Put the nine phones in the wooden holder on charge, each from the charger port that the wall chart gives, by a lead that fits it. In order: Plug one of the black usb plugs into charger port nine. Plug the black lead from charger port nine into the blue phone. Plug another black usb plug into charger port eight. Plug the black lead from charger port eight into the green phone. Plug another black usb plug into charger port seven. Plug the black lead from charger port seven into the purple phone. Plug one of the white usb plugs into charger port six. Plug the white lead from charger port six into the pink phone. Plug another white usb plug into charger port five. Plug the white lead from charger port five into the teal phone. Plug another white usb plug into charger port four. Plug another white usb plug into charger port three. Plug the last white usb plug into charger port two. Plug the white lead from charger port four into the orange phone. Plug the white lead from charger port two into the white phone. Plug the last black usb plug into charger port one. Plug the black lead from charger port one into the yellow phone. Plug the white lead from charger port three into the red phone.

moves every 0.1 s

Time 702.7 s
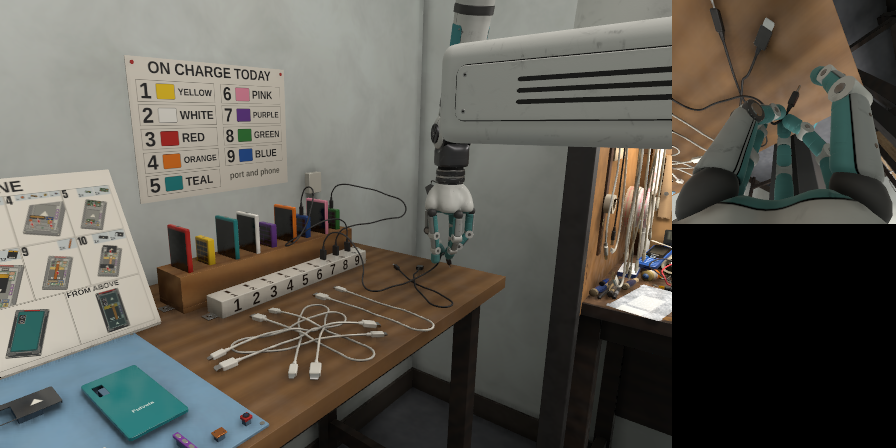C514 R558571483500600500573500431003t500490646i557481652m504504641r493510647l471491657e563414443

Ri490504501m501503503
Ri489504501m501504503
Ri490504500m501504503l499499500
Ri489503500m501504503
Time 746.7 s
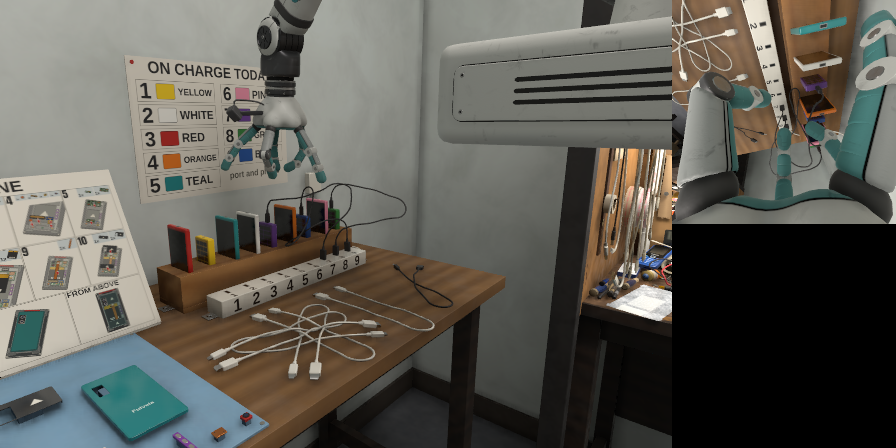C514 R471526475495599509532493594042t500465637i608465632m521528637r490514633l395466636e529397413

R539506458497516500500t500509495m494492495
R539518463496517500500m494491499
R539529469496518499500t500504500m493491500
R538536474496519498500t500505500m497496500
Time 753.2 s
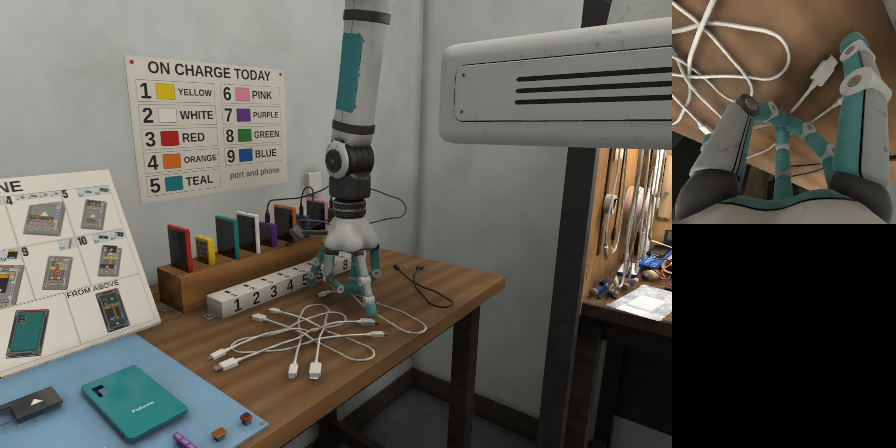C514 R504581450500600500581500558000t500493635i591470645m505504636r494505635l400468640e522420428

Ri499500500
R503499498
R510499491i498501501
R517500483
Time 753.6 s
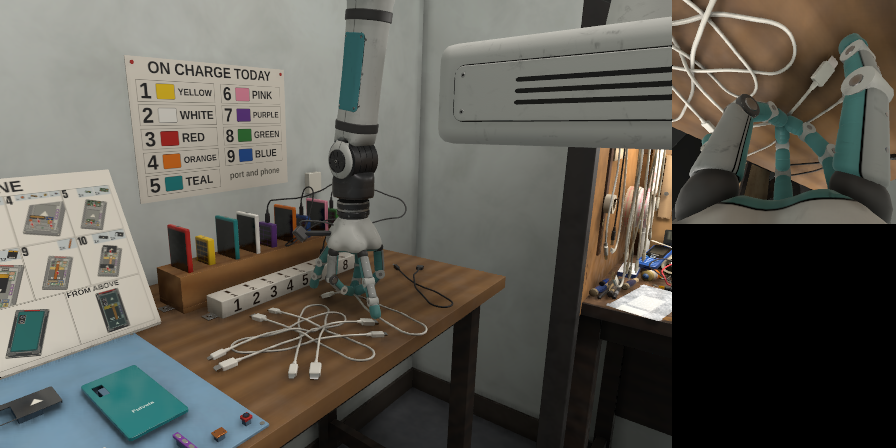C514 R506581447500600500581500558000t500493635i590471645m505504636r494505635l400468640e522419428

R520504481
R518508483
R511513490
R505515496
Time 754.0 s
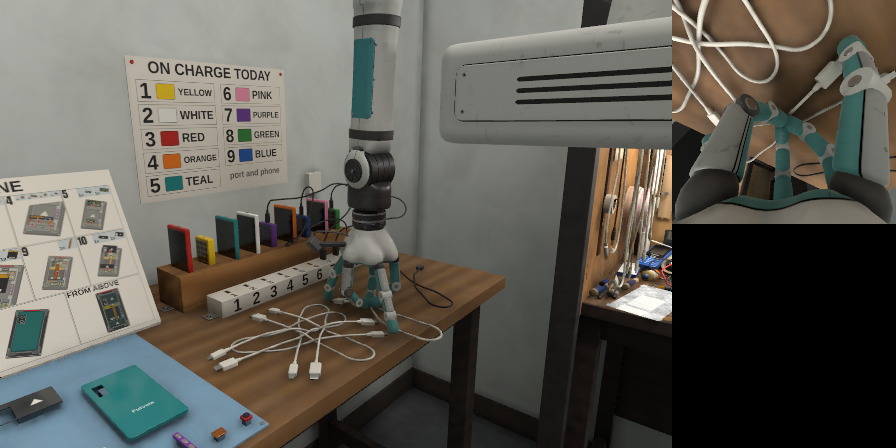C514 R512585441500600500581500558000t500493635i589471645m505504636r494505635l400468640e522421429

R501510499
hold
hold
R501501500
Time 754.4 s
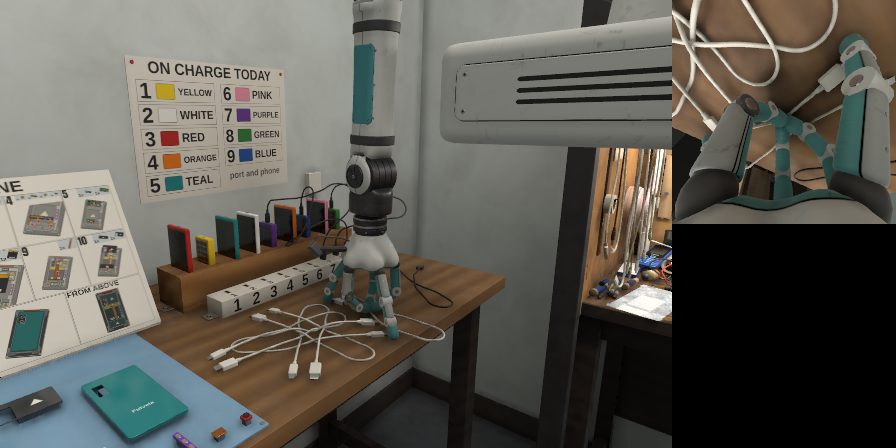C514 R512586441499600501581500558000t500493635i590471645m505504636r494505635l400468640e522423429

hold
hold
hold
R501499500500500500500
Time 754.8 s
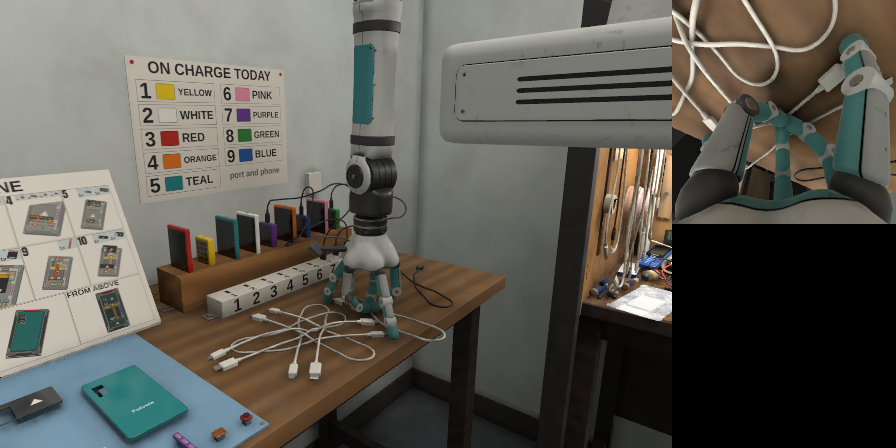C514 R512586441499600501581500558000t500493635i590471645m505504636r494505635l400468640e522423430

hold
hold
Ri499500500
hold
R501499500500500500500
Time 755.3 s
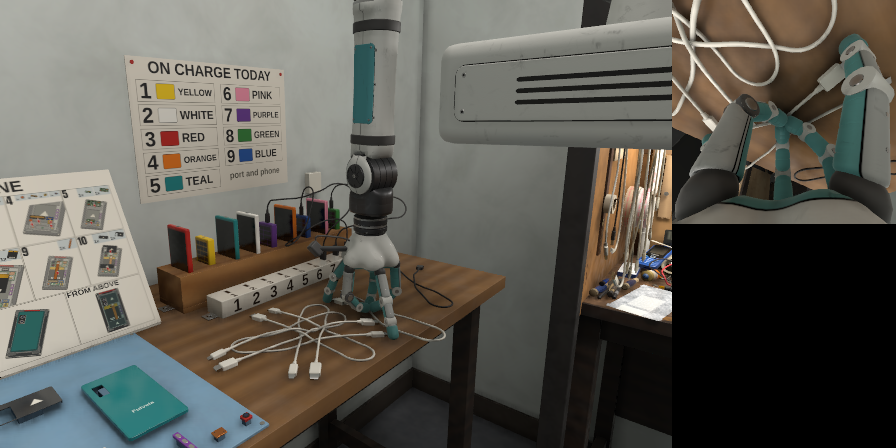C514 R512586441499600502581500558000t500493635i590471645m505504636r494505635l400468640e522422429

hold
hold
hold
Rt500517483i501500500m488487485r511488485
Rt500508489i505498498m494495491r506495491l496499497
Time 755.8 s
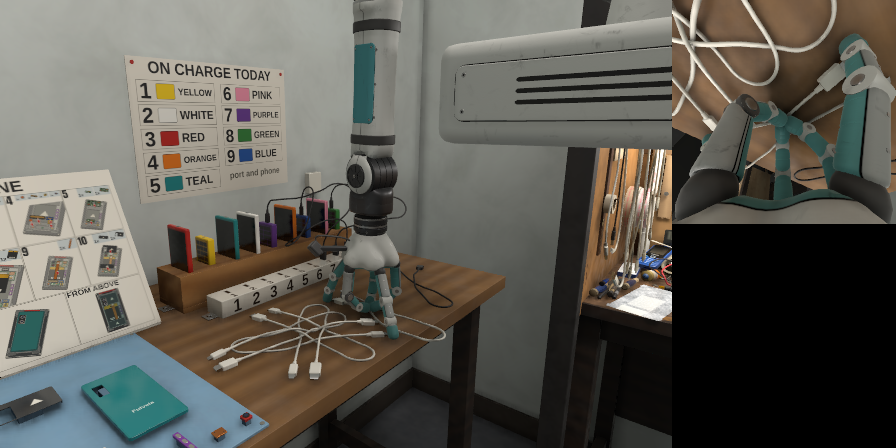C514 R512586441499600502581500558000t500493635i590471645m505504636r494505635l400468640e522422429

Rt500496495i510497494m503507499r498506498l492498494
Rt500490498i517494489m505510498r494511501
Rt500489500i515495489m506511499r495511500l494498495
Rt500492502i514495489r496507500l496498496
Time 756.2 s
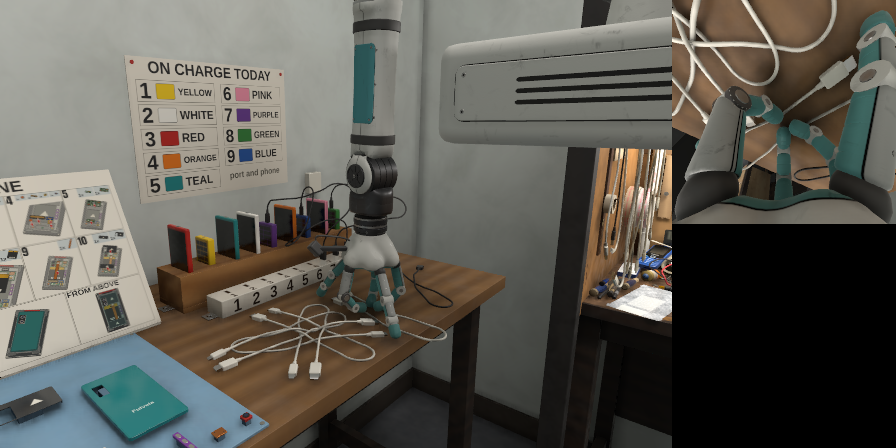C514 R512586441499600502581500558018t500483632i606465635m509513633r490514634l394466635e522422429

Rm502503500l496498497
Rr500500499l495498496
Rl496499496
Rl496499496
